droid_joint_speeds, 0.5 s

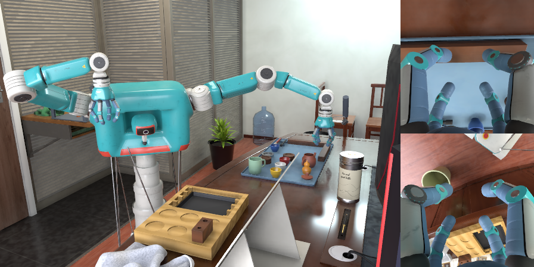R joints 106 56 -55 122 122 -101 19, 310 -138 280, -1 0 -100, 24 97 0, 51, tips 0 -32 123, 32 0 123, 0 32 123, -32 0 123. L joints 70 110 -118 50 -39 68 -55, 185 831 72, -1 0 -100, 99 11 -1, 53, tips 0 33 123, 34 0 123, 0 -34 123, -33 0 123. Torso joints 328. Base. Camera 1635 3 564, -95 16 -26, 17 98 -3

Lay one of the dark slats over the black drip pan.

[0.00, 0.00, 0.00, 0.00, 0.00, 0.00, 0.00, 0.59, 0.000, 0.000, 0.000, 0.000, 0.000, 0.000, 0.000, 0.000, 0.000, 0.000, 0.000, 0.000, -0.11, -0.09, -0.07, -0.17, 0.21, 0.01, -0.11, 0.58, 0.000, 0.000, 0.000, 0.000, 0.000, 0.000, 0.000, 0.000, 0.000, 0.000, 0.000, 0.000, 0.000, 0.000, 0.000, 0.000]
